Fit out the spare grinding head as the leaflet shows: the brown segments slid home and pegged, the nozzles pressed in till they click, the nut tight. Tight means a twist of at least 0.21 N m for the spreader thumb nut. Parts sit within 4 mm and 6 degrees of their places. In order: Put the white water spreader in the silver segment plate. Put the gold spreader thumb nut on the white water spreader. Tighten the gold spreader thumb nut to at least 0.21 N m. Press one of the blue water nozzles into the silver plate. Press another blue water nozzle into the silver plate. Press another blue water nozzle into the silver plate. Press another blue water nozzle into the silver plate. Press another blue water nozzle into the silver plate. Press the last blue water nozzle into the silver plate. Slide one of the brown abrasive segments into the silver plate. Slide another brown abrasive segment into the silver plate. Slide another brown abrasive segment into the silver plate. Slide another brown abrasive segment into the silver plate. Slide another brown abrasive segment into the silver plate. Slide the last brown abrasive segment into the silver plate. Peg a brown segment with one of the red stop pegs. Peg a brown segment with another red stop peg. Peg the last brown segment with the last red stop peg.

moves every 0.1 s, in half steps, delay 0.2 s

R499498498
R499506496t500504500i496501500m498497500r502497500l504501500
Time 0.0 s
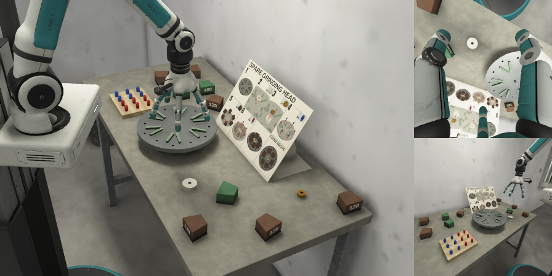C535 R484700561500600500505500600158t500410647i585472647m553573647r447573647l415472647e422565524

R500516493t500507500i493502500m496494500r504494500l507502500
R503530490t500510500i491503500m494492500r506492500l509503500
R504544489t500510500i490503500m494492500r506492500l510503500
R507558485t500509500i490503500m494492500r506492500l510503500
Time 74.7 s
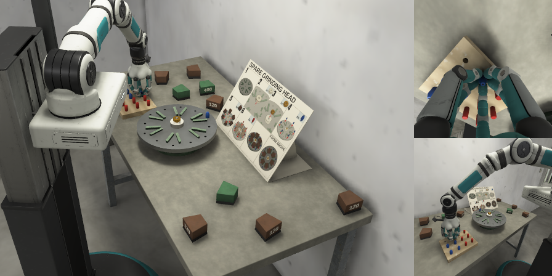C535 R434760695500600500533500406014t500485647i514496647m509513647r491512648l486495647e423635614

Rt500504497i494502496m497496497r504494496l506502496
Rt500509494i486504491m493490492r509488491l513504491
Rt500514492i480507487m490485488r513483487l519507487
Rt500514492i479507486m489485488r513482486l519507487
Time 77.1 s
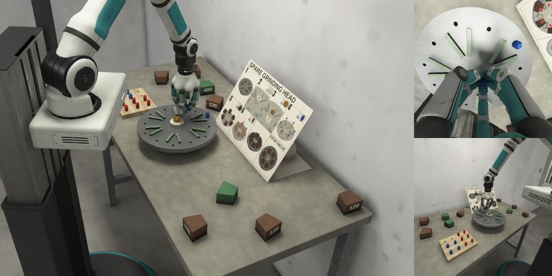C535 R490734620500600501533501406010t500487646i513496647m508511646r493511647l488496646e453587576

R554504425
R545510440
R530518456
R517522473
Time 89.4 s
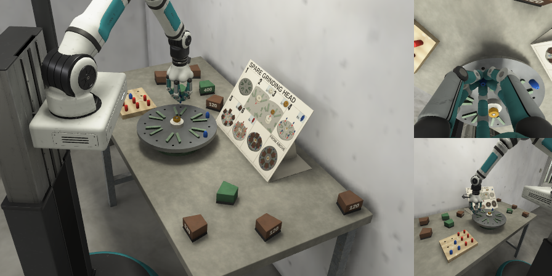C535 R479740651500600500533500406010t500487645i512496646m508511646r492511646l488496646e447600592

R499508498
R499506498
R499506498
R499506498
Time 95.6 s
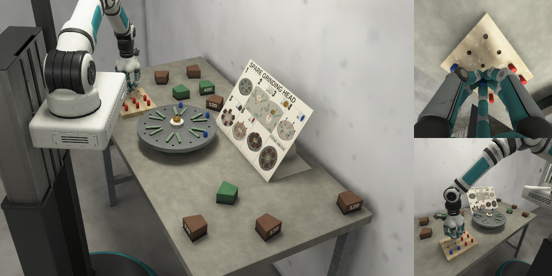C535 R423747689500600500533500406010t500488646i512496646m508511646r492511646l488496646e417618610

R558484390
R558490390
R556492391
R553494396
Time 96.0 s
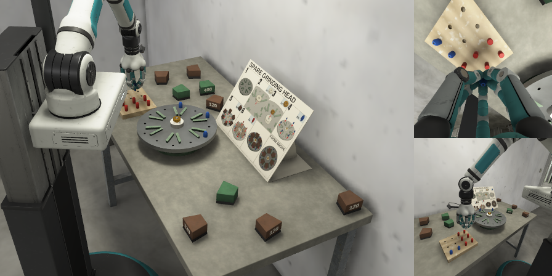C535 R432738670500600501533501406010t500488646i512496646m508511646r492511646l488496646e422600601

R548496407
R540498423
R532500436
R525504449
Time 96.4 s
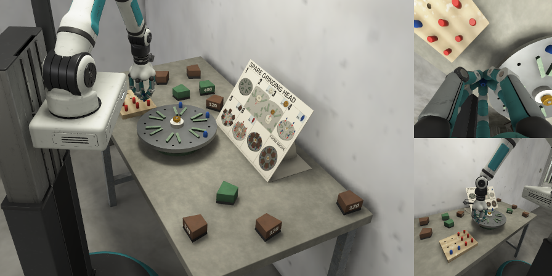C535 R445737646500600501533501406010t500488646i512496646m508511646r492511646l488496646e430589590

R517508465
R509508478
R503504490499500498500
hold
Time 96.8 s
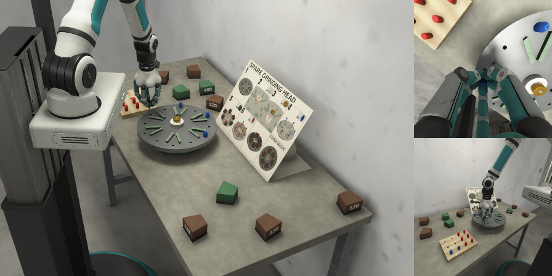C535 R450738637500600500533501406010t500488646i512496646m508511646r492511646l488496646e433587588

hold
hold
hold
hold
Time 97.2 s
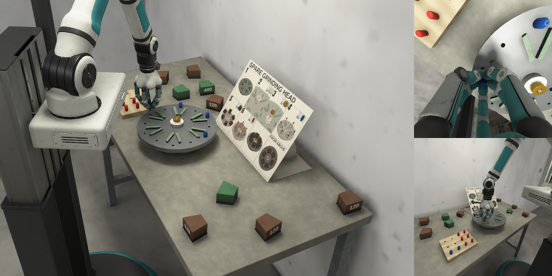C535 R450739636500600500533500406010t500488646i512496646m508511646r492511646l488496646e433588588

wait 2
R497510500
R498520501
R500518500
R499512498
R498508497
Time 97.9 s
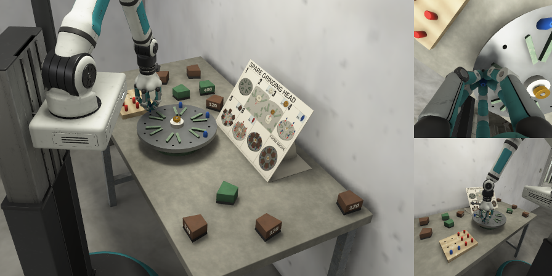C535 R450742637500600500533500406010t500488646i512496646m508511646r492511646l488496646e433589590

R499506498
R500506497
R500508497
hold
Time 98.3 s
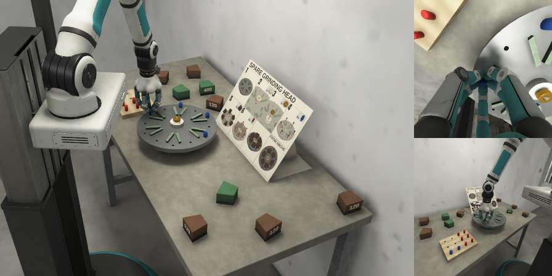C535 R450744637500600500533500406010t500488646i512496646m508511646r492511646l488496646e434591591

Rt500513493m488485488
hold
hold
R499506498
R499512498
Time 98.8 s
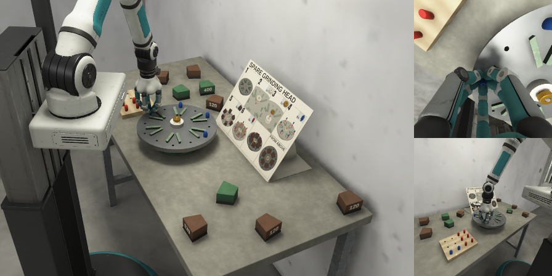C535 R450745637500600500533500406010t500488646i512496646m508511646r492511646l488496646e434592591

R499514498
R499514498
R500514497
R500514497
